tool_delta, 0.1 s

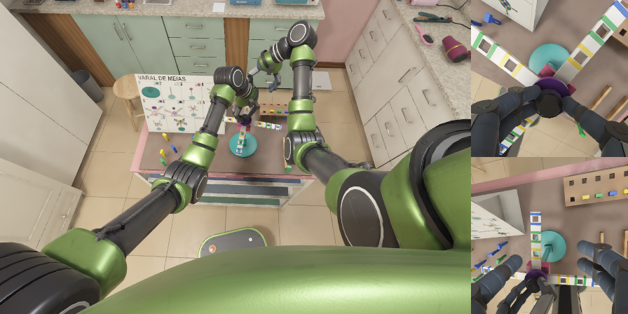R 107 597 617, -14 99 6, 99 15 -8, 65, tips 0 -42 145, 12 41 147, -12 41 147. L 40 672 519, -2 100 0, 92 2 39, 25, tips 0 22 144, 12 -19 146, -12 -21 146. Base. Camera 934, 0 90 44, 100 0 0

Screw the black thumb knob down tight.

R500500500500500500501t500499500i500501500m500501500 L500501499498500528501t500501500i500499500m500499500 B500500500
